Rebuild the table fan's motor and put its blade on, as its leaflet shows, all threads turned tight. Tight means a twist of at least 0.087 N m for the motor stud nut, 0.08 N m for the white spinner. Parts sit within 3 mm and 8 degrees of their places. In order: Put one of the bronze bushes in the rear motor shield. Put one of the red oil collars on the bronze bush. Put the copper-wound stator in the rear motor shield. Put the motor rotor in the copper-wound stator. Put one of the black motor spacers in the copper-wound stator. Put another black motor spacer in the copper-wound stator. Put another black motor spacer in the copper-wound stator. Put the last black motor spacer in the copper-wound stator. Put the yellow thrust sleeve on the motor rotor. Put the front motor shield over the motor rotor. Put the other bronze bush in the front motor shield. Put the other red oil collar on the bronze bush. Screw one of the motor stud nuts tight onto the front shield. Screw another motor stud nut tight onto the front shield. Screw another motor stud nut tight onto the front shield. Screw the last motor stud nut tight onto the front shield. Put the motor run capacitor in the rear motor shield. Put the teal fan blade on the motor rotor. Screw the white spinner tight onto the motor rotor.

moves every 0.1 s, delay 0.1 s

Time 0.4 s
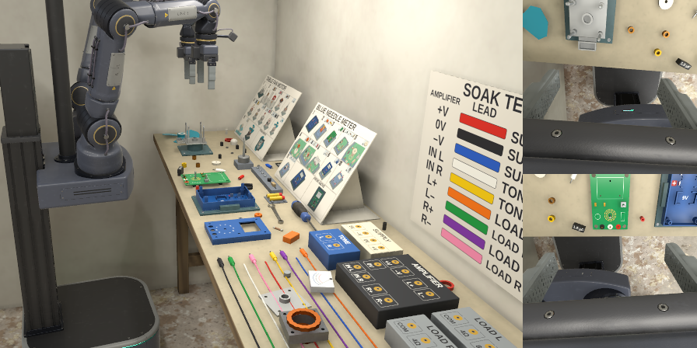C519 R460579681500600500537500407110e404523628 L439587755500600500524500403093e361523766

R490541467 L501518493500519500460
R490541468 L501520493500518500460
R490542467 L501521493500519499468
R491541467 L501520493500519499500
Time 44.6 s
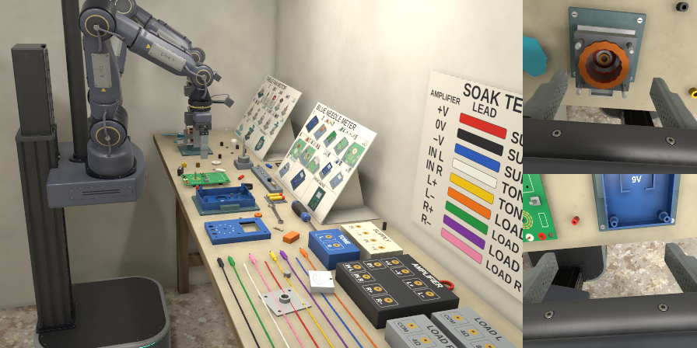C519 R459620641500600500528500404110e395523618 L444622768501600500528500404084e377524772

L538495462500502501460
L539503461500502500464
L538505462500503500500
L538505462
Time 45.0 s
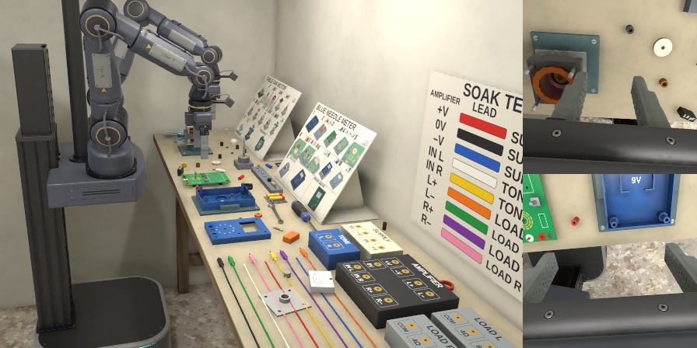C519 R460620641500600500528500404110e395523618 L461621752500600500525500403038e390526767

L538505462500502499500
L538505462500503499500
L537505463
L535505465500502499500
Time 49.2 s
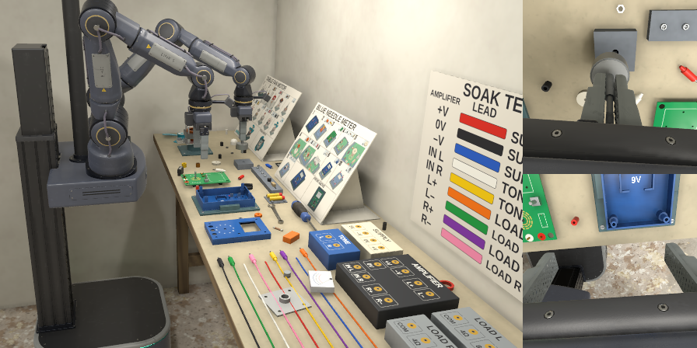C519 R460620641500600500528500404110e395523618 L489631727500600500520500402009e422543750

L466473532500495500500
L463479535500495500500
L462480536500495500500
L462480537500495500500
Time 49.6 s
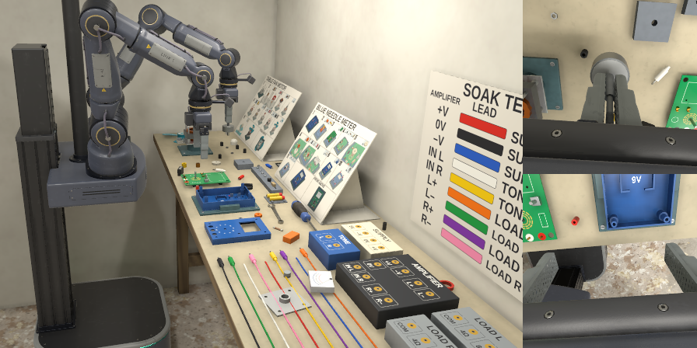C519 R460620641500600500528500404110e395523618 L474619740500600500526500404009e406532758

L462481536500495500500
L462481536500494501500
L462481536500494501500
L463482536501495500500
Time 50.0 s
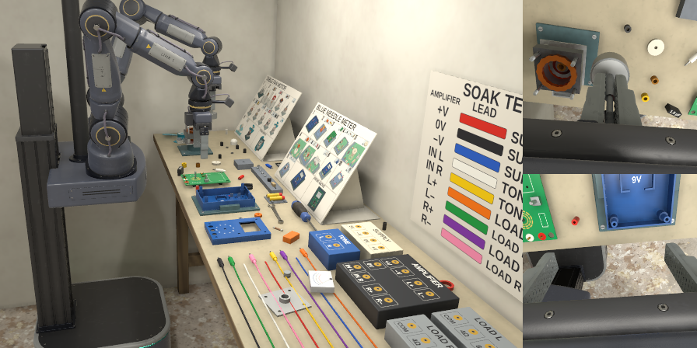C519 R459620641500600500528500404110e395523618 L457611756500600500535500406009e387525766

L464486534501495500500
L470502528500495501500
L479518519500496500500
L489530510
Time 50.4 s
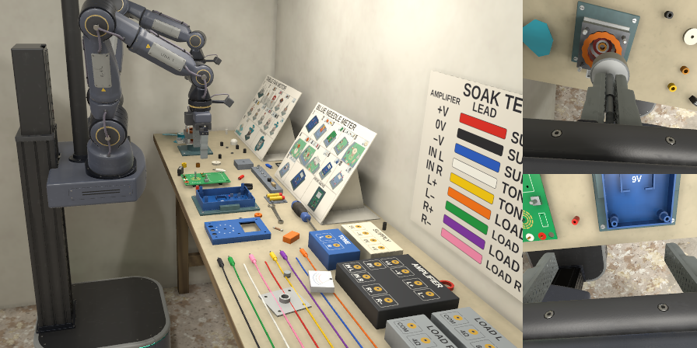C519 R459620641500600500528500404110e395523618 L443610769500600500541500409009e371523770

L495534503
L499530500
L499523500
L499513500
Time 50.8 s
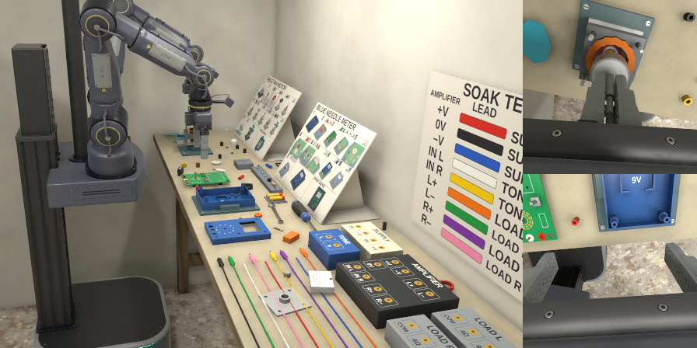C519 R460620641500600500528500404110e395523618 L442624770500600500542500409009e374523771

hold
hold
hold
L499499500
L499500500
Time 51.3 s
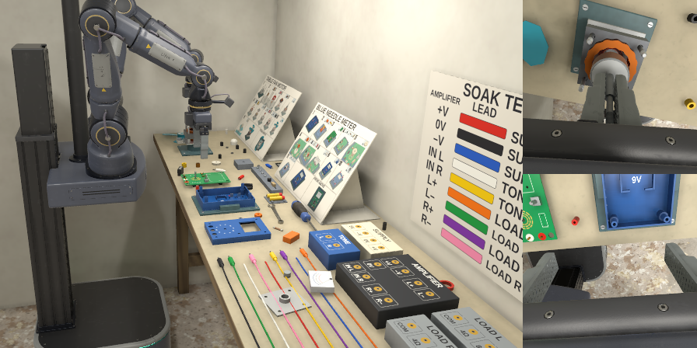C519 R459620641500600500528500404110e395523618 L442626770500600500542500409009e376524771

L499504500
L499508500
L499510500
L499510500500501500500
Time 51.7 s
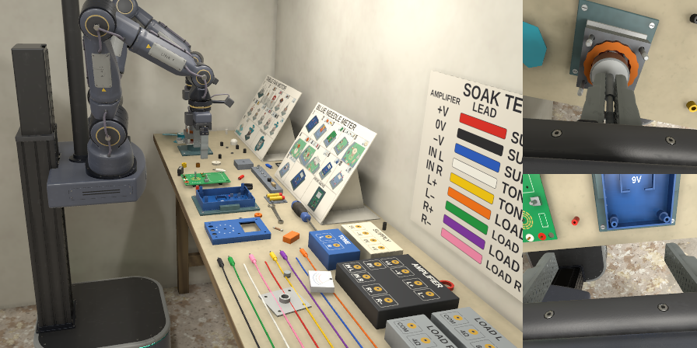C519 R459620641500600500528500404110e395523618 L442629770500600500542500409009e377524771

L499507500500508500500
L499503499500515500500
L499500499500518500500
L499500500500518500500
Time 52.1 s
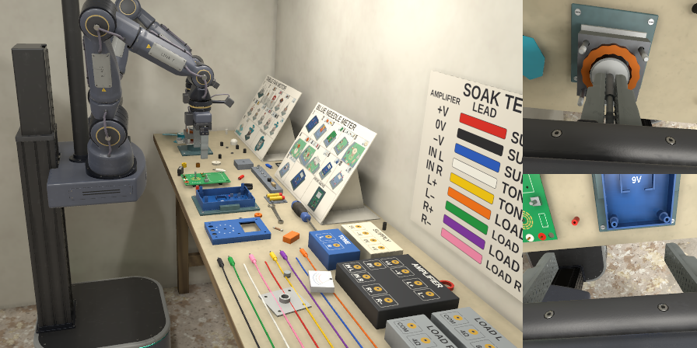C519 R459620641500600500528500404110e395523618 L442632770500600500528500404009e380525772

L499500500500518500500
L499500500500518500500
L499499500500518500500
L499499500500518500500
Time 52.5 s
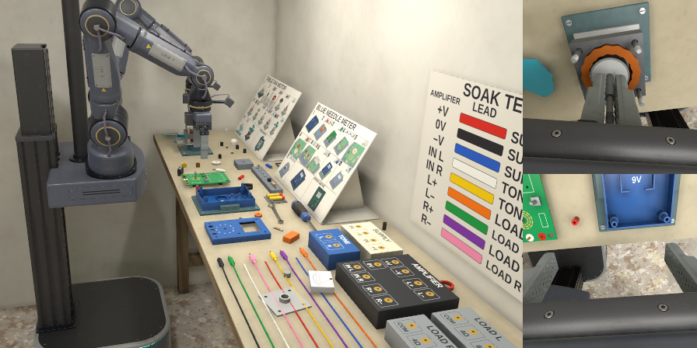C519 R459620641500600500528500404110e395523618 L442633770500600500501500400009e380525773

L499499500500511500500
hold
hold
hold
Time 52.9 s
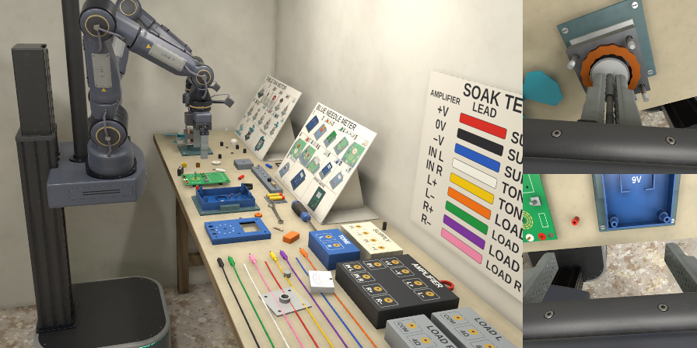C519 R459620641500600500528500404110e395523618 L441633770500600500488500401009e380526773

hold
hold
L500499499
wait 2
L499498500
hold
L499501500
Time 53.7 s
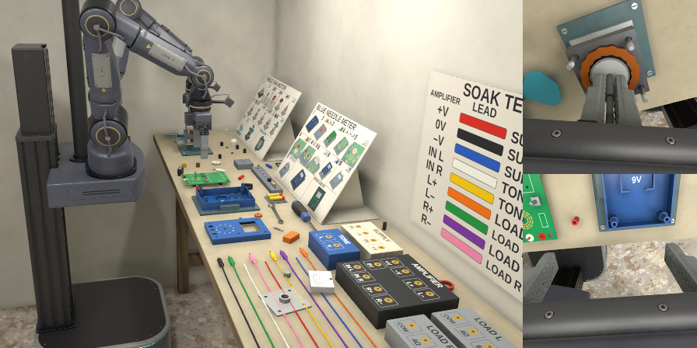C519 R459620641500600500528500404110e395523618 L442633770500600500488500401009e380526773

L499505500
L499506500
L499504500
L499503500500500500510
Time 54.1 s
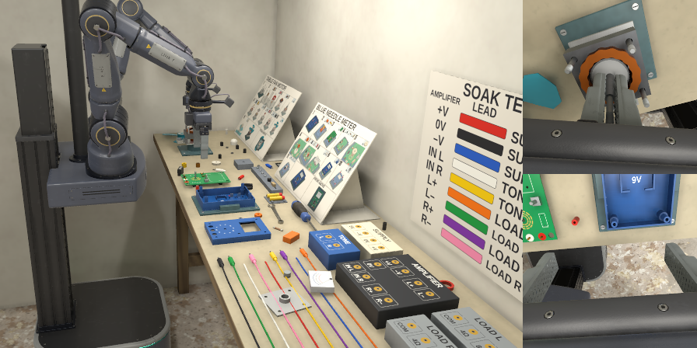C519 R460620641500600500528500404110e395523618 L442635770500600500488500401009e381526774

L499501500500500500507
hold
hold
hold
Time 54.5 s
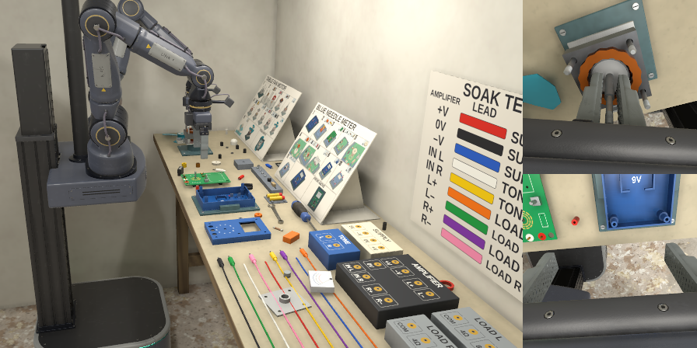C519 R459620641500600500528500404110e395523618 L442636770500600500488500401016e382526774

hold
hold
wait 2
L499481499
L499463499
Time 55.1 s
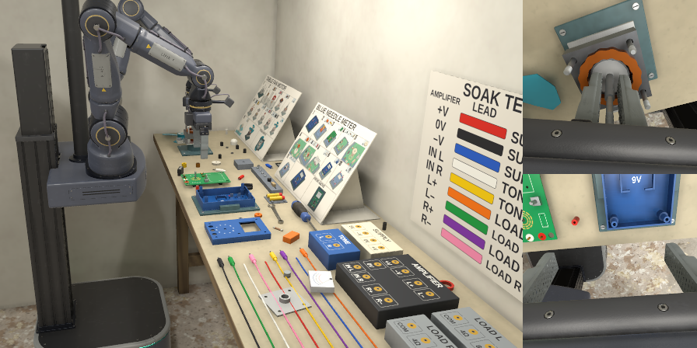C519 R460620641500600500528500404110e395523618 L442635770500600500488500401016e382526774

L500452499
L504450496500500500508
L516465485500501500500
L529486474
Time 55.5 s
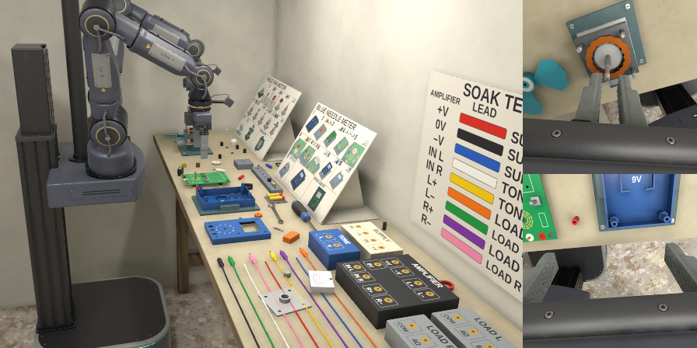C519 R459620641500600500528500404110e395523618 L445614767501600500487500401016e373524772

L536505468500501501500
L537517467500502500500
L535524469
L531527472500502500500
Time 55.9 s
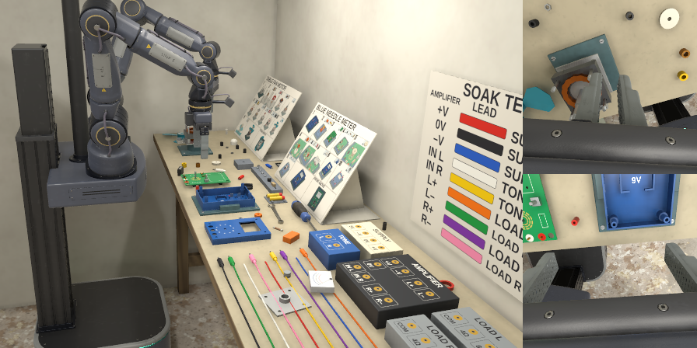C519 R460620641500600500528500404110e395523618 L459618755500600500485500401016e387526769

L521530480
L513534487499501499500
L505535495
L501537499
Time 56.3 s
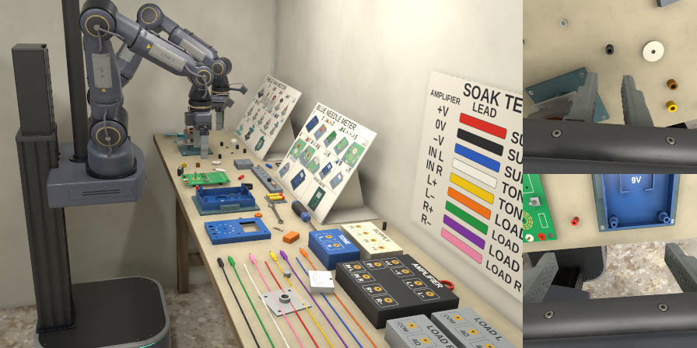C519 R460620641500600500528500404110e395523618 L468632748500600500484500401024e403532765

L500531501
L499524501
L499513500
L499505500
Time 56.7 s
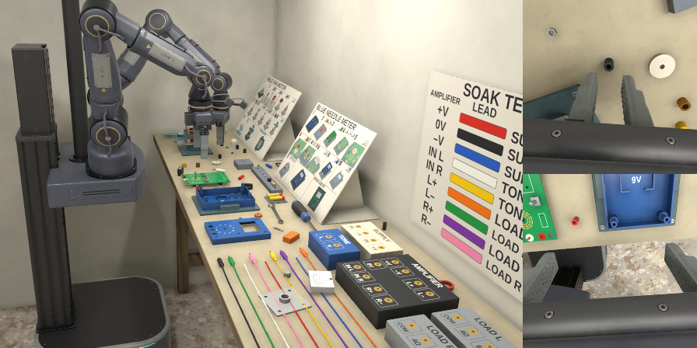C519 R460620641500600500528500404110e395523618 L468645748500600500483500401024e410536765

hold
hold
hold
L498512501
L498525501
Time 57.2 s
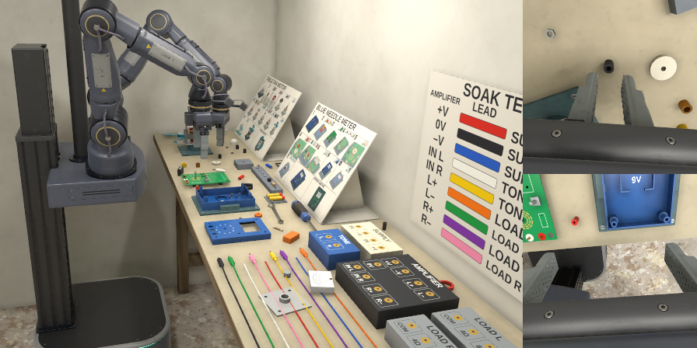C519 R459620641500600500528500404110e395523618 L468645748500600500484500401024e411537765

L498528501
L499520500
L499511500
hold
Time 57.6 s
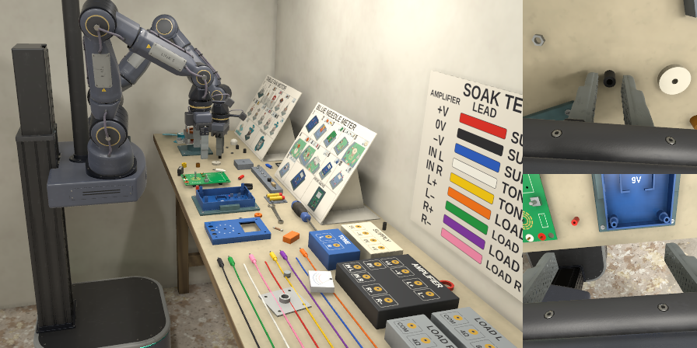C519 R460620641500600500528500404110e395523618 L468656748500600500484500401024e416541764

hold
L499499500501500500476
hold
hold
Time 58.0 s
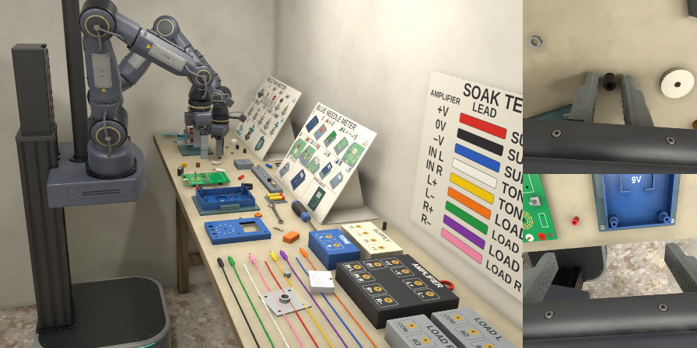C519 R459620641500600500528500404110e395523618 L468657748500600500484500401024e417541764

hold
hold
hold
L499483500
L499466500
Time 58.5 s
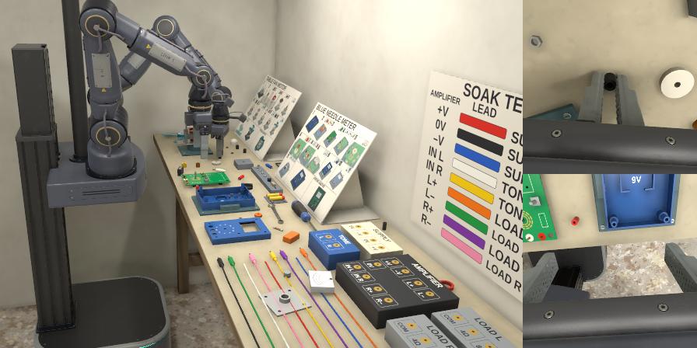C519 R460620641500600500528500404110e395523618 L468657748500600501484501401012e417541764

L499456501
L498453502
L495452507500501500500
L490453514500502500500
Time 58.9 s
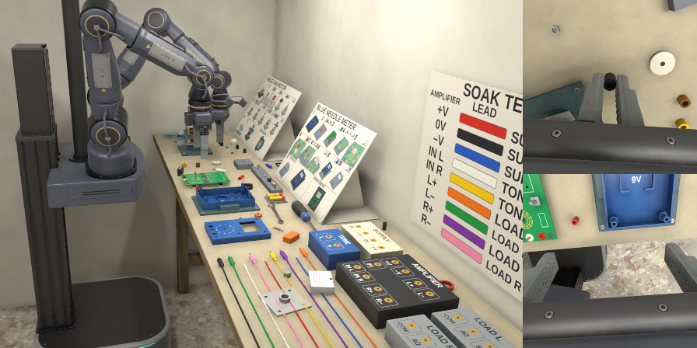C519 R459620641500600500528500404110e395523618 L468640748500600501484501401012e407534765

L484459523499502500500
L479466530500502501500
L477471534500502501500
L477472535500502500500
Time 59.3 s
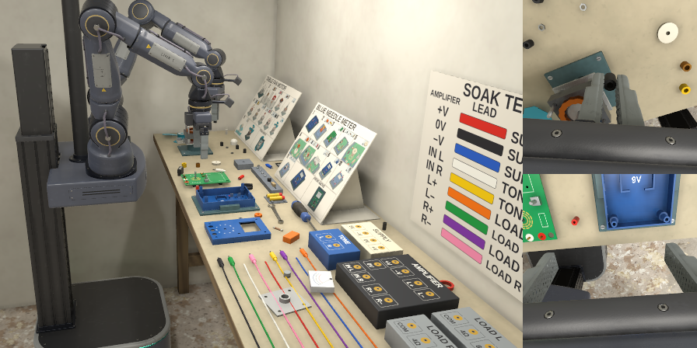C519 R459620641500600500528500404110e395523618 L462622757500600500481500402012e392528769

L476472535500502500500
L477476533500502501500
L479490530500502501500
L483506525501502500500
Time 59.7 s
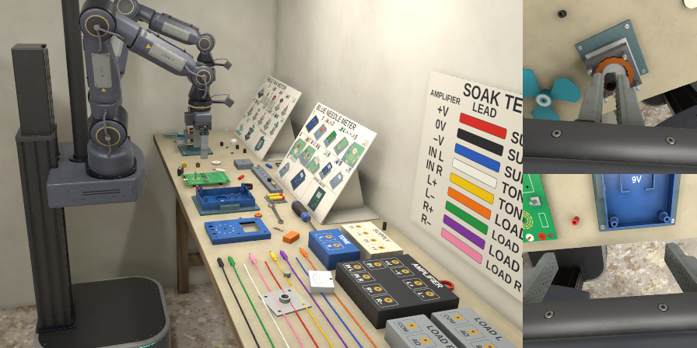C519 R459620641500600500528500404110e395523618 L451610772500600500477500403012e378525773

L490520514
L495529506
L499528501
L499522500
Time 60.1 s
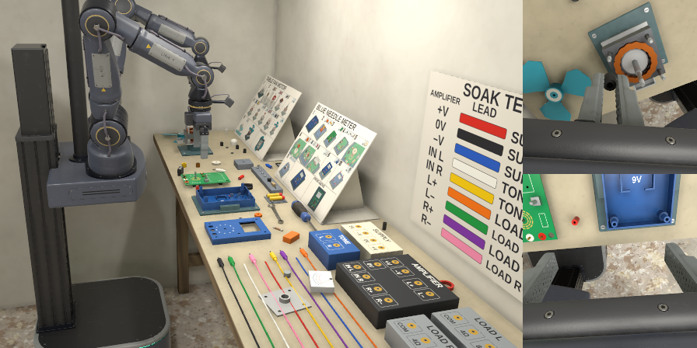C519 R459620641500600500528500404110e395523618 L447617779500600500476500403012e376525774

L499512499
L499504500
hold
hold
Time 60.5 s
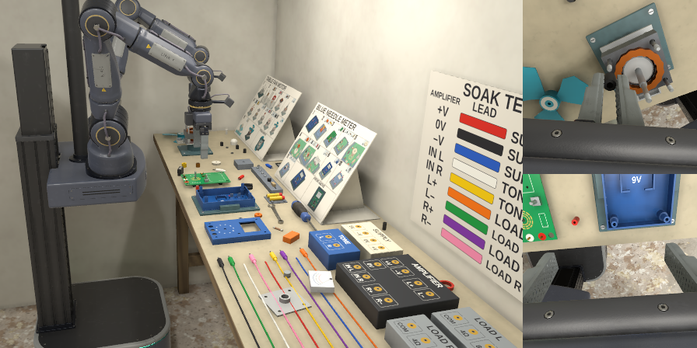C519 R459620641500600500528500404110e395523618 L447624779500600501476501403012e379526775

hold
L499508499
L499516499
L499517500
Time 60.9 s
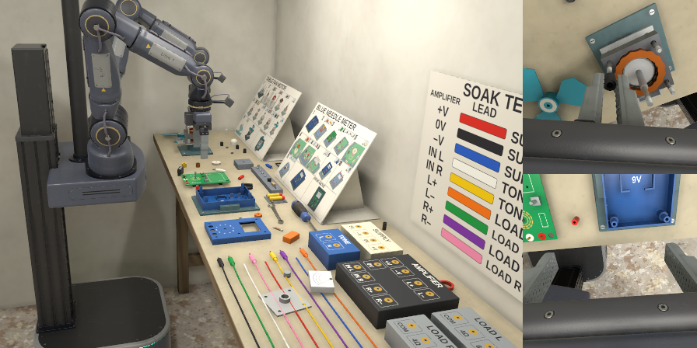C519 R459620641500600500528500404110e395523618 L446626779500600501476500403012e380526775

L499512501500499500500
L499508500500492500500
L499504499500485500500
L499502499500482499500
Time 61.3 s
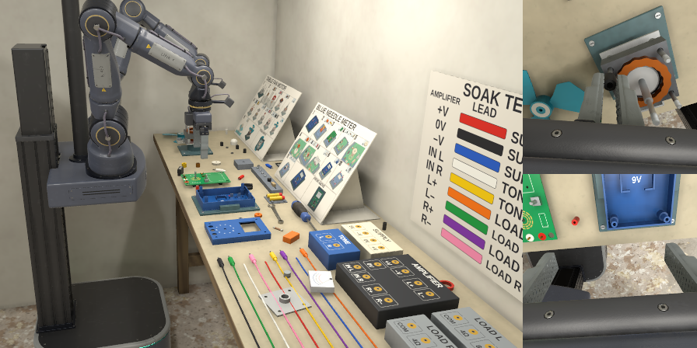C519 R459620641500600500528500404110e395523618 L447631779500600501484500401012e383527776

L499502500500483499500
L500501500500490500500
hold
L499499500
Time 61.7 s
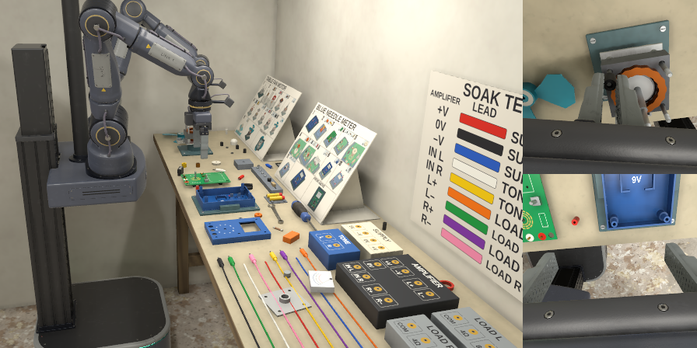C519 R459620641500600500528500404110e395523618 L447632779500600500503501400012e384527775

hold
L499500500
L499507500
L499512500
L499510500
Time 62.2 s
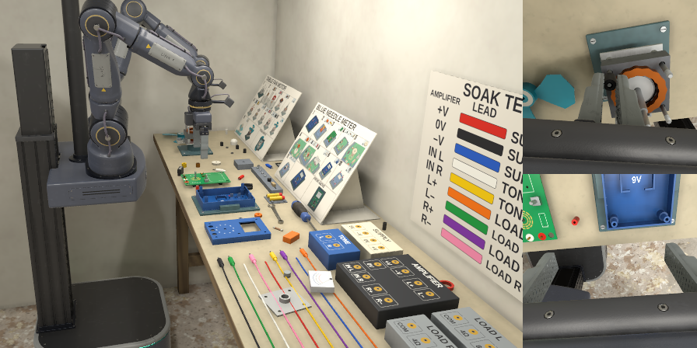C519 R459620641500600500528500404110e395523618 L447633779500600500503500400012e384527775

L499505500500500500510
L499502500500500500508
hold
hold
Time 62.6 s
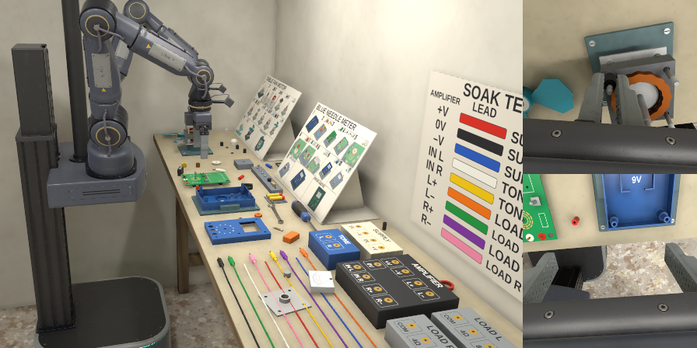C519 R459620641500600500528500404110e395523618 L447636779500600501503501400012e386528775

hold
hold
L499484499
L499467499
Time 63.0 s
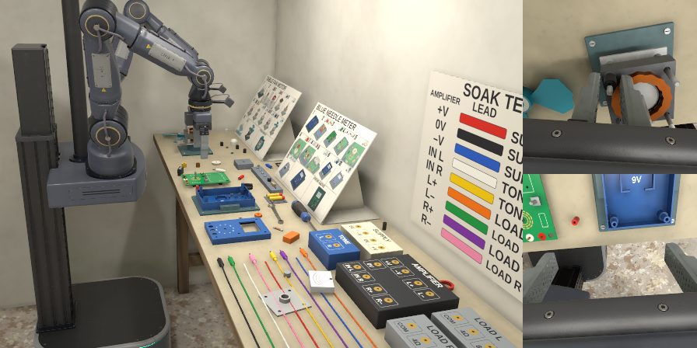C519 R460620641500600500528500404110e395523618 L447636779499600500503500400020e386528775

L499456500
L501454500500500500504
L510460500
L520474500
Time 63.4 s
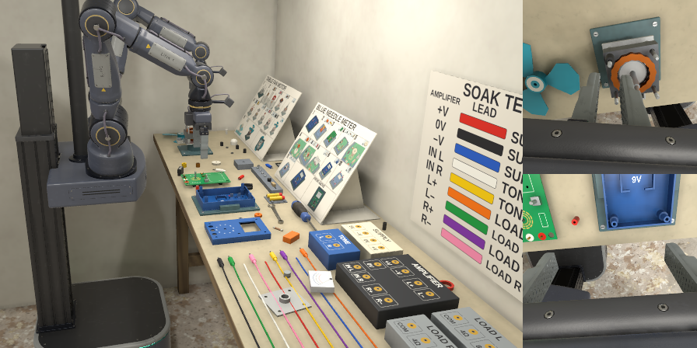C519 R459620641500600500528500404110e395523618 L447618779500600501503501400020e378525774

L529499501
L534522501500501500500
L535533501
L535534501
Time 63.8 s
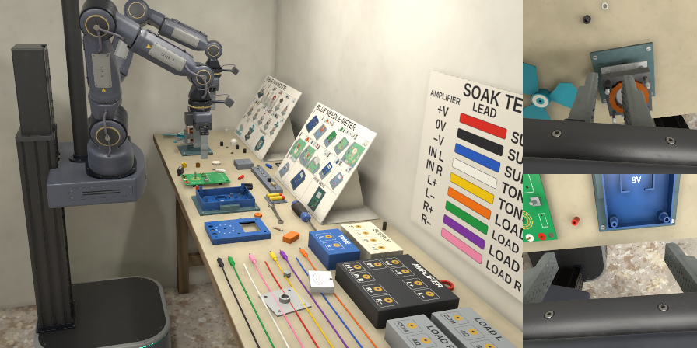C519 R460620641500600500528500404110e395523618 L461620780499600500502500400024e388528774

L535534501
L534534501500501499500
L533532501
L529529501
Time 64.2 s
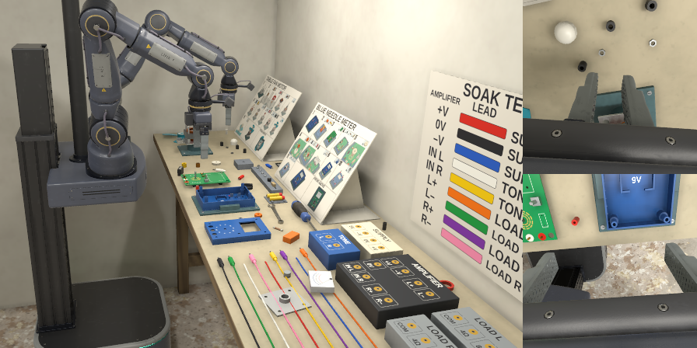C519 R460620641500600500528500404110e395523618 L476635781499600500501500400024e406537775

L521525500
L512519500500501499500
L504510500
L500503500
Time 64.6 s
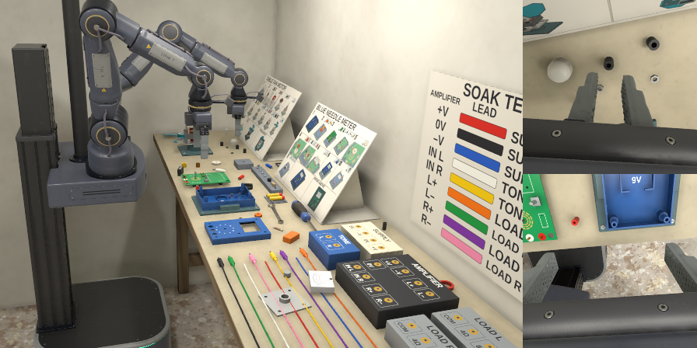C519 R460620641500600500528500404110e395523618 L484645781500600500500500400024e417546775

hold
hold
L499501500500492500500
L499503500500484500500
